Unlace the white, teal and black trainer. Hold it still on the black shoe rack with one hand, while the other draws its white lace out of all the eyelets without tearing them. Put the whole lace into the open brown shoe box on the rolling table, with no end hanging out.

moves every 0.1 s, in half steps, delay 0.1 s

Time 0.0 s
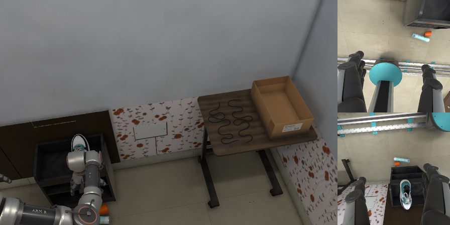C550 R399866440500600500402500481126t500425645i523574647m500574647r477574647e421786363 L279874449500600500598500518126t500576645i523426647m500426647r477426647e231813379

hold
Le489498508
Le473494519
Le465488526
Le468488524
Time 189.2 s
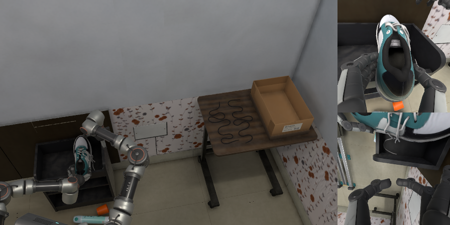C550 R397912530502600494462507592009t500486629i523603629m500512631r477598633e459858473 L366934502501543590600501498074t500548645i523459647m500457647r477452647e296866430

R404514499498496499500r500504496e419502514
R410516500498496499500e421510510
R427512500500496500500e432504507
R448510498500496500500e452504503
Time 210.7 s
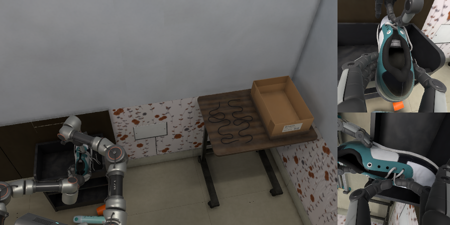C550 R367921528504600493454508589003t500489628i523599632m500509631r477605627e431862477 L366934502501542591600501498074t500548645i523460647m500457647r477452647e296866430

Rt500503501m500495500
Rt500503501m500495500
Rt500504500m500497499r500498502
Rt500500499i500503497m500496498r500498502
Rt500503498i500501499m500493496r500495504
Ri500498502m500492495r500493506
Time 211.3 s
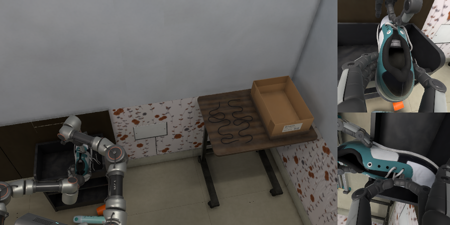C550 R367921528504600493454508589000t500491629i523598633m500507632r477604628e431862477 L366934502501543591600501498074t500548645i523460647m500457647r477452647e296866430

Ri500496503
Ri500496503
Ri500496503
Ri500495503r500494505
Ri500495503
R503504499 Li500512498
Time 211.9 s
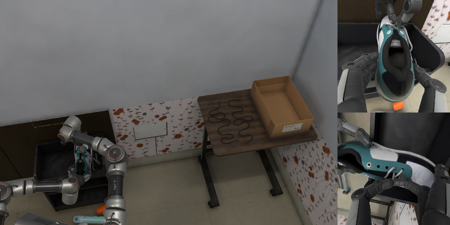C550 R367921528504600493454508589000t500491629i523591638m500506632r477603629e431862477 L366935502501543590600501498074t500548645i523460647m500457647r477452647e296866430

R509500500i500495503
R514494503i500495503r500494505
R518492505
R517494507i500497502r500494505
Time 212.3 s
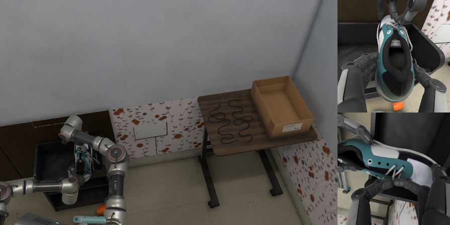C550 R369920528504600493454508589000t500491629i523586641m500506632r477601631e432861477 L366934502502543590600501498074t500548645i523460647m500457647r477452647e296866430

R516498512m500493496r500494505
R516502516i500498501r500494505
R515504518r500493505
R514508517i500498501r500493504
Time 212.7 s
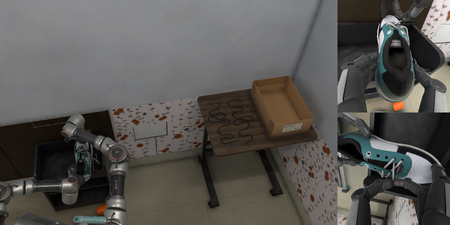C550 R372919531503600493454507588000t500491629i523587641m500506632r477594636e434861477 L366934502502543590600501497074t500548645i523460647m500457647r477452647e296866430

R510508510i500496502r500495504
Rr500494503
hold
R503508502r500502499
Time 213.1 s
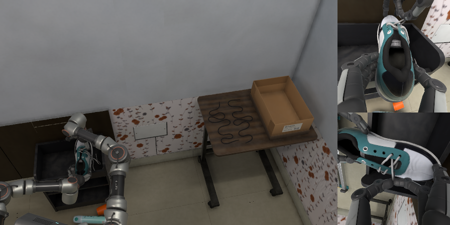C550 R373919532502600494453507588000t500491629i523588640m500506632r477585643e434862477 L366934502502543590600501497074t500548645i523460647m500457647r477452647e296866430

Ri500494503
Ri500495503r500510494
Rt500502498i500498501m500495496r500508495
Rt500499499i500506496m500500498r500507494
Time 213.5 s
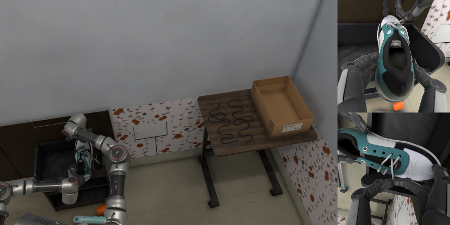C550 R373919533502600494453507588000t500491629i523588640m500506632r477590639e434862477 L366934502502543590600501497074t500548645i523460647m500457647r477452647e296866430

Rt500496500i500510493m500505499r500508493
Rt500496500m500506499
Ri500507495
Ri500508493m500503500
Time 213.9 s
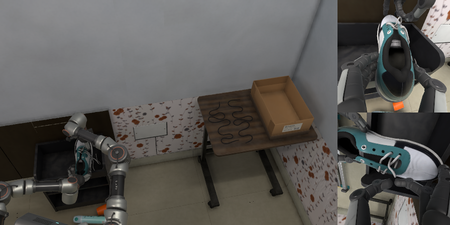C550 R374920533503600493454508588005t500488629i523597633m500510630r477594637e434862477 L366934502502543590600501497074t500548645i523460647m500457647r477452647e296866430

Ri500505496r500505496
hold
hold
R500496500500488500500r500504497
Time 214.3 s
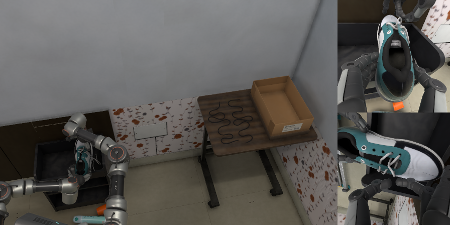C550 R374920533504600492454509589008t500487629i523603628m500512630r477596635e433862477 L366934502502543590600501497074t500548645i523460647m500457647r477452647e296866430

R498492499502476501500r500504497e501490498
R497490498503470504500r500504497
R497488498503468504500r500504496
R495490497503470502500
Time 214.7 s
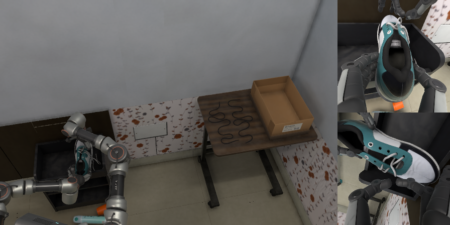C550 R373918532503600494439507579008t500487629i523603629m500512630r477600632e434861477 L366934502502543590600501497073t500548645i523460647m500457647r477452647e296866430

R491492495502474501500
R483500490499484502500
R476510486
R481516489
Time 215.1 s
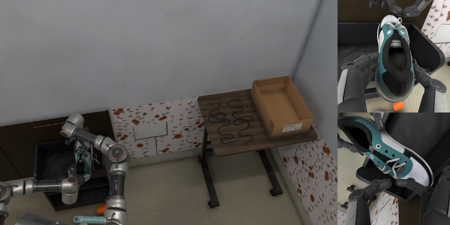C550 R369918530503600496427505568008t500487629i523603629m500512630r477602629e433861477 L366934502502543590600501497073t500548645i523460647m500457647r477452647e296866430

R493516496
R498518499
R500520500
R500514500
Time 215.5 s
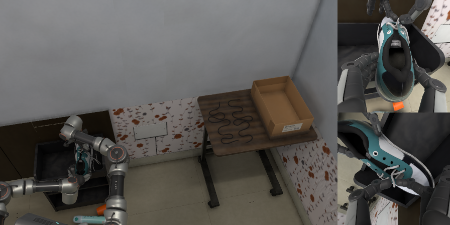C550 R368922530503600496427505568008t500487629i523603629m500512630r477602629e433863478 L366934502502543590600501497073t500548645i523460647m500457647r477452647e296866430

hold
hold
Rt500504501m500495501
hold
Rt500499501m500495500
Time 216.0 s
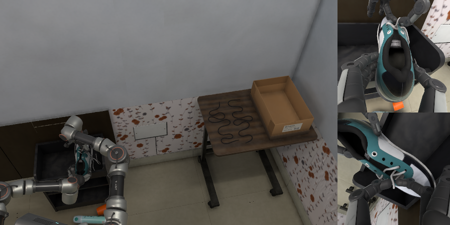C550 R368922529503600496427505568005t500488628i523603629m500510631r477602629e433863478 L366934502502543590600501497073t500548645i523460647m500457647r477452647e296866430

Rm500494499
Rm500494499
Rm500494499
Rt500501500m500498499
Rt500503499i500498502m500495497r500498502
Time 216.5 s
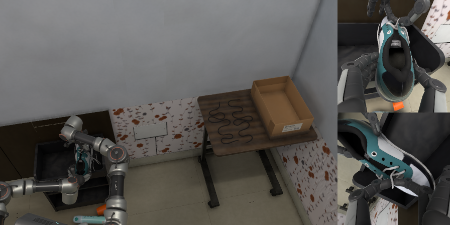C550 R368922530503600496427505568003t500486629i523603629m500507632r477602629e433863478 L366934502502543590600501497073t500548645i523460647m500457647r477452647e296866430

Rt500505498i500495504m500492495r500495504
Rt500506497i500494505m500491494r500494505
Ri500494505r500494505
Rt500504498i500494505m500492495r500494505
Rt500503499i500494505m500494497r500493505
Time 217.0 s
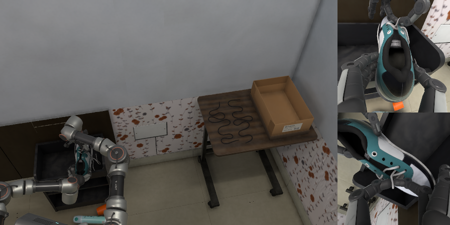C550 R368922530503600496427505568001t500487628i523598633m500506631r477597633e433863478 L366934502502543590600501497073t500548645i523460647m500457647r477452647e296866430

Rr500493505
Ri500499500
R503500499i500502498
R507494499i500503497r500497502
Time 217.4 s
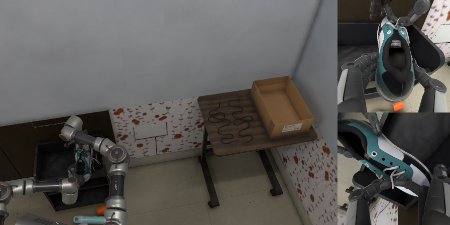C550 R368922530503600496427505568002t500487628i523592638m500506631r477594636e433863478 L366934502502543590600501497073t500548645i523460647m500457647r477452647e296866430

R509490500i500505496
R511488501500500500500t500504498i500505496m500493496r500497502
R515488502t500505498i500504497m500492495r500496502e510484499
R520486502m500491495r500496503e515486497
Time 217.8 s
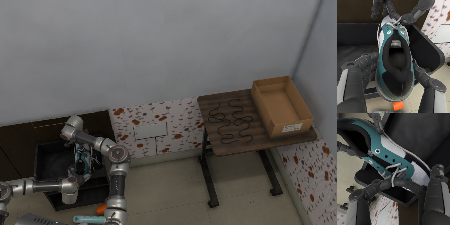C550 R370920530503600496427505568002t500487628i523591639m500507631r477593637e435862477 L366934502502543590600501497073t500548645i523460647m500457647r477452647e296866430

R522486501t500506497i500502499m500490494r500494503
R525486500t500505498i500500499m500492495r500493504
R525484500i500499501m500491495
R527486501i500497502r500493503
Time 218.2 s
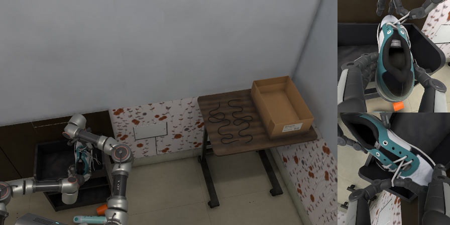C550 R375917530503600496427505568002t500487628i523591638m500507631r477586641e439860477 L366934502502542591600501498074t500548645i523460647m500457647r477452647e296866430

R524486502i500494504r500494503
R524486502i500496502m500490494
R525486500i500498501
R523488499t500506497i500498501r500498501
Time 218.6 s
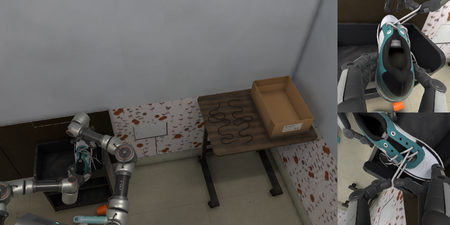C550 R380914530503600496427505568002t500487629i523586641m500507631r477579644e444859476 L366934502502542591600501498074t500548645i523460647m500457647r477452647e296866430

R518492501i500496502
Rm500489494
hold
R500500500i500497501m500489493
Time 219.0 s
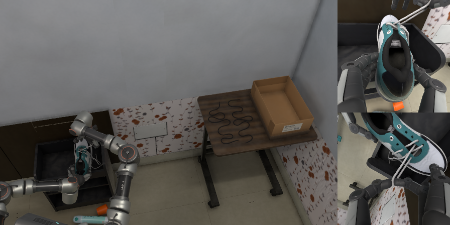C550 R384912530503600496427505568002t500488629i523583643m500507631r477578645e447858476 L366934502501542591600501498074t500548645i523460647m500457647r477452647e296866430

Ri500497501
Rt500507497i500497501m500488493
Ri500497501
Rt500507496
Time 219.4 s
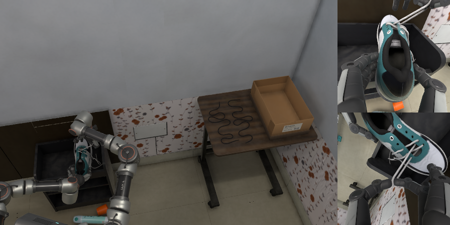C550 R384912530503600496427505568001t500488629i523580644m500507631r477578645e447858476 L366934502501542591600501498074t500548645i523460647m500457647r477452647e296866430

Rm500488492
Rm500487492
hold
Rt500507496
hold
hold
Rt500508496m500486492
Rm500486491
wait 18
R502498501
R512488500503506499500
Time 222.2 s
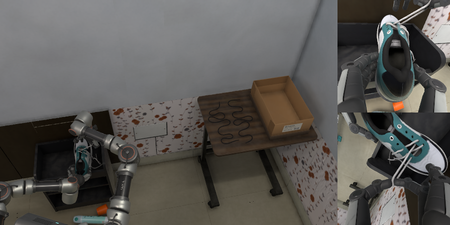C550 R384912530503600496427505568001t500488629i523578645m500507631r477578645e447858476 L366934502501542591600501498074t500548645i523460647m500457647r477452647e296866430

R526476499503510499500
R536466497503514499500
R539460497504516500500e534476489
R541460496504516500500e535474487
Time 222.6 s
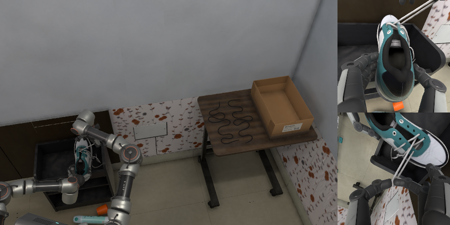C550 R389907530503600498432504573001t500488629i523578645m500507631r477578645e451856474 L366934502501542591600501498074t500548645i523460647m500457647r477452647e296866430

R543460497503514499500
R542460498503516499500
R540460498504516500500
R540460498504516500500
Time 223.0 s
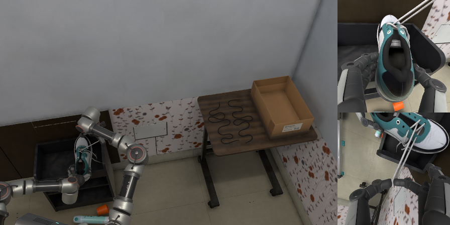C550 R398898529503600500441501581001t500488629i523578645m500507631r477578645e459852471 L366934502502542591600501498074t500548645i523460647m500457647r477452647e296866430

R541460496503516499500
R540460498503516499500
R540460498503516499500
R540460498504514500500
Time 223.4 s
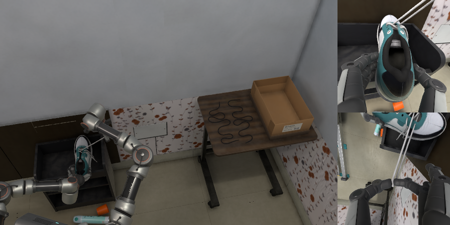C550 R407889528503600503452499588001t500488629i523578645m500507631r477578645e465849468 L366934502502542591600501498074t500548645i523460647m500457647r477452647e296866430

R541460496504514500500
R541460496503516499500
R540462498503516499500e521484482
R539464499504514500500e518480485
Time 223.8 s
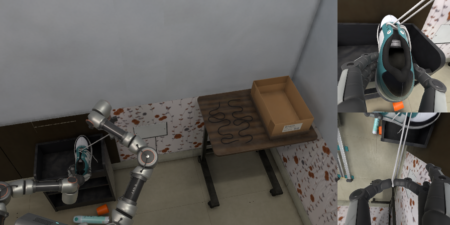C550 R416880528503600506462496593001t500488629i523578645m500507631r477578645e471846465 L366934502502542591600501498074t500548645i523460647m500457647r477452647e296866430

R538466498503512499500
R533472498503508499500
R529474498503504499500
R526476499e510484487
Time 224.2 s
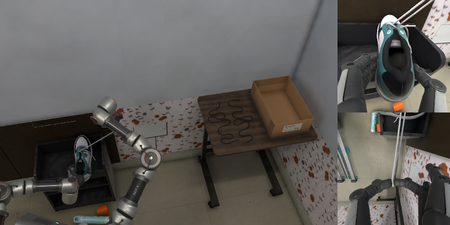C550 R424873527504600508471493595001t500488629i523578645m500507631r477578645e475843461 L366934502502542591600501498074t500548645i523460647m500457647r477452647e296866430

R526478499501502498500e508478486
R528478500503502499500e512484486
R528478500e511492488
R529476498503502499500t500508495e511486485
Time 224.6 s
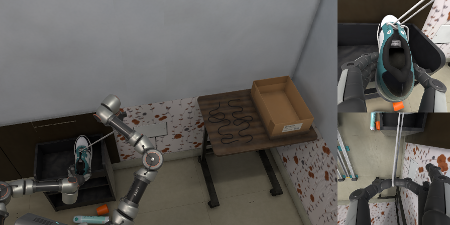C550 R430868527504599510472492596001t500488629i523578645m500507631r477578645e478840459 L366934502502542591600501498073t500548645i523460647m500457647r477452647e296866430

R529476498e510478483
R531476499
R528478500503500499500m500485491
R528478500503502499500e510488487
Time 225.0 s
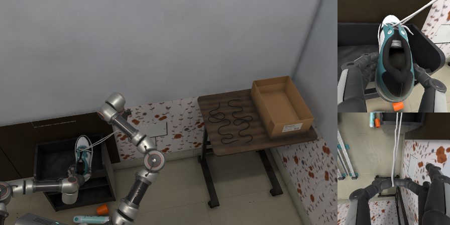C550 R436863526505599511473491596001t500488628i523578645m500507631r477578645e480837455 L366934502502543590600501498073t500548645i523460647m500457647r477452647e296866430

R528476500503502499500e507480483
R528478500e506484485
R526480499503502499500
R526480499
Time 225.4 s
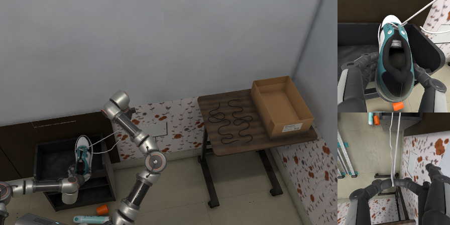C550 R442858526505599513474489596001t500488628i523578645m500507631r477578645e482834452 L366934502502543590600501498073t500548645i523460647m500457647r477452647e296866430

R528478500e504488489
R528476500503502499500e504482484
R529474498e505486487
R528478500e505492491
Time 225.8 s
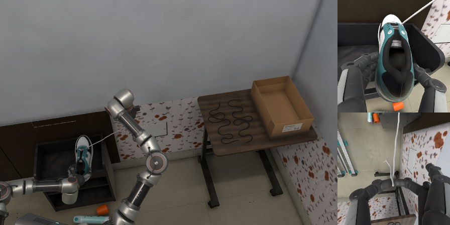C550 R448853526506599514475487596001t500488629i523578645m500507631r477578645e483832450 L366934502502543590600501498073t500548645i523460647m500457647r477452647e296866430

R526480499503502499500
R526480499
R528480500
R528480500501502498500
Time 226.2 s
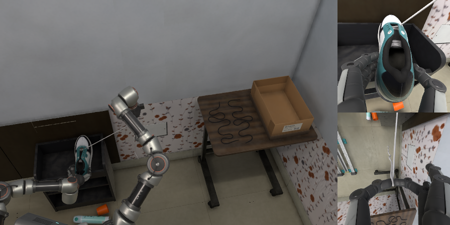C550 R454848526506599516476486596001t500488629i523578645m500507631r477578645e485831448 L366934502501543590600501498073t500548645i523460647m500457647r477452647e296866430

R528478500503502499500
R528478500
R528480500503502499500
R526480499
